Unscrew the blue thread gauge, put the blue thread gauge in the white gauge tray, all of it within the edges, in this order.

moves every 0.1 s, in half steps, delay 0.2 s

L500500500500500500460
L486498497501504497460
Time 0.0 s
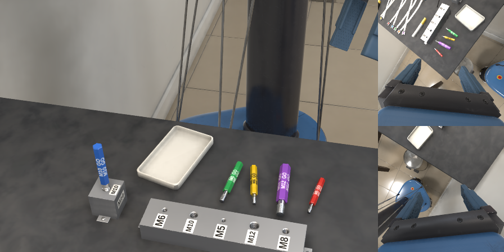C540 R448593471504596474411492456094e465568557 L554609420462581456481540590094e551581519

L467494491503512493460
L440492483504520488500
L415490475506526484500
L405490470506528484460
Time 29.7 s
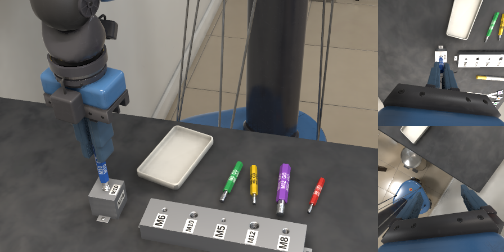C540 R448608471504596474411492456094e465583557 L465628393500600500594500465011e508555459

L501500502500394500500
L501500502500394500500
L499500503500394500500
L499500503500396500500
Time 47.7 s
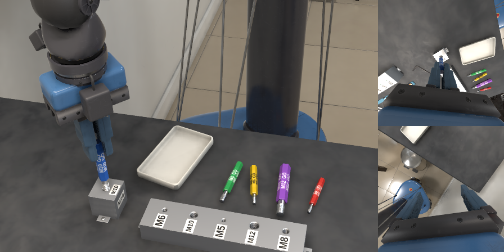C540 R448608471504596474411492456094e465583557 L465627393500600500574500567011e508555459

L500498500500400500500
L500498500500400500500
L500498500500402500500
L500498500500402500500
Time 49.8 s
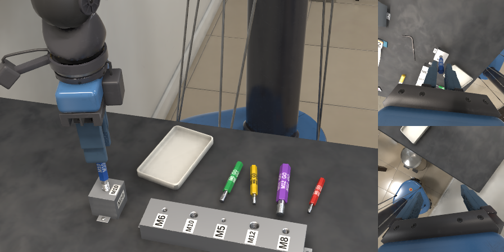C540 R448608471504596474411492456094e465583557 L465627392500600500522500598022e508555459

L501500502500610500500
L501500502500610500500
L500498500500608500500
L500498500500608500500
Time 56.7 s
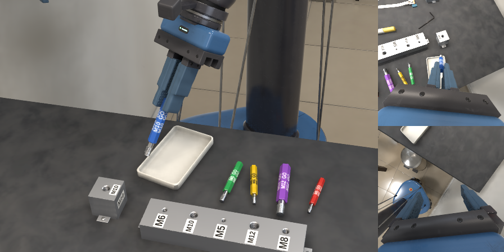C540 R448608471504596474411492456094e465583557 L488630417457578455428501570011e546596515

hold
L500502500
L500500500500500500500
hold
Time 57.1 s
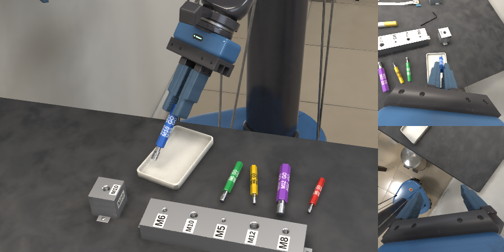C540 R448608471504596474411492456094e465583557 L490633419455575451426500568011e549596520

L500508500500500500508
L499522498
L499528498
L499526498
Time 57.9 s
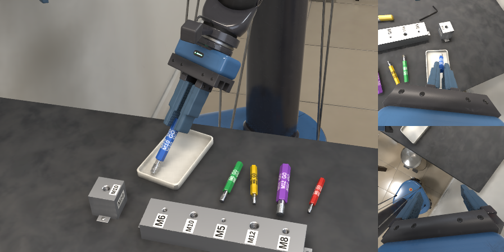C540 R448608471504596474411492456094e465583557 L490640419455575451426500568012e549596520

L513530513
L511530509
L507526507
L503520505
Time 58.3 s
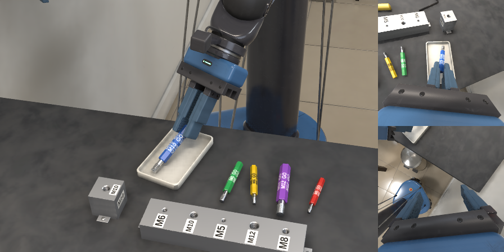C540 R448608471504596474411492456094e465583557 L493647422455575451426500568012e551596524

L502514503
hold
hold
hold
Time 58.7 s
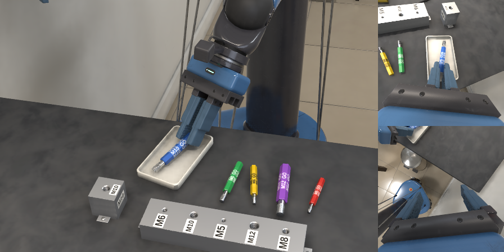C540 R448608471504596474411492456094e465583557 L494651423455575451426500568012e551596525

L500498500500500500510
hold
hold
hold
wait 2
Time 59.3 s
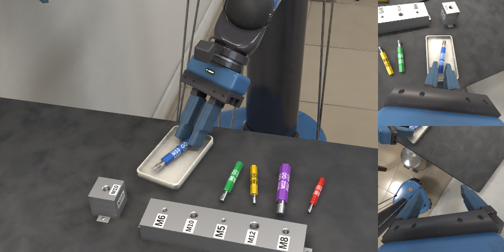C540 R448608471504596474411492456094e465583557 L494651423455575451426500568022e551596525

L501490502
L503474505
L510456510500500500538
L517440518
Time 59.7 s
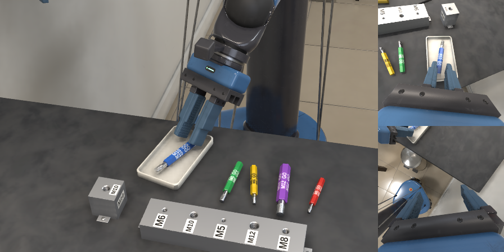C540 R448608471504596474411492456094e465583557 L494648423455575451426500568022e551596526

L521434524
L524434528
L522444526
L518458519
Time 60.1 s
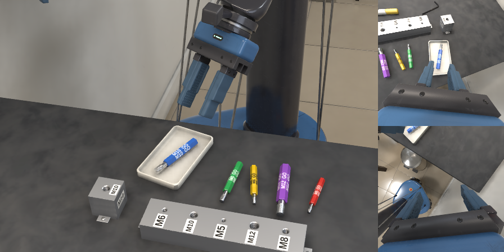C540 R448608471504596474411492456094e465583557 L499634428455575451426500568050e553595532

L512476511
hold
hold
hold
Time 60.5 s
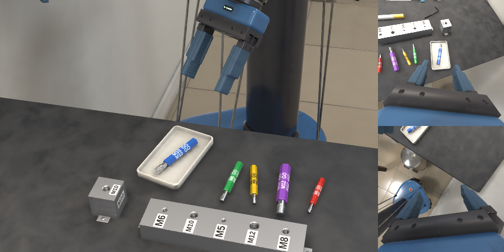C540 R448608471504596474411492456094e465583557 L501628431455574451426500568060e554595535

hold
hold
hold
hold
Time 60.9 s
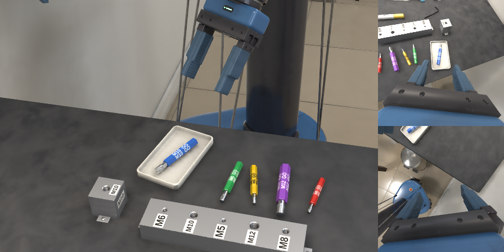C540 R448608471504596474411492456094e465583557 L501628431455575451426500568060e554595535

hold
hold
hold
hold
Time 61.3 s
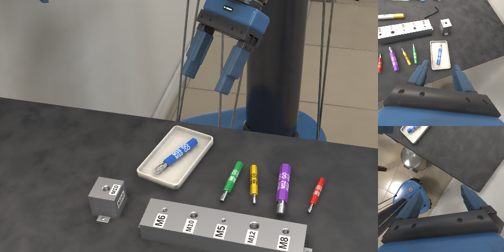C540 R448608471504596474411492456094e465583557 L501628431455575451426500568060e554595535

done
